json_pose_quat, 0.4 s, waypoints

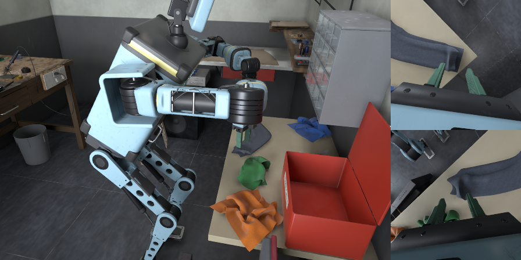R 399 -7 66, 0 1 -100, 45 89 1, 50. L 389 346 70, 1 0 -100, -50 86 0, 50. Base. Camera 430 -1015 672, -19 85 -49, 97 22 0
{"right": {"position": [0.399, -0.007, 0.066], "rotation": [0.001, -0.232, -0.973, -0.005], "gripper": 0.050}, "left": {"position": [0.389, 0.346, 0.070], "rotation": [0.004, -0.260, 0.966, -0.002], "gripper": 0.050}, "base": [0.000, 0.000, 0.000]}

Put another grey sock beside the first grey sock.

{"right": {"position": [0.400, -0.022, 0.065], "rotation": [-0.001, -0.232, -0.973, -0.001]}, "left": {"position": [0.389, 0.347, 0.070], "rotation": [0.004, -0.260, 0.965, -0.001]}, "base": [0.000, 0.014, 0.000]}
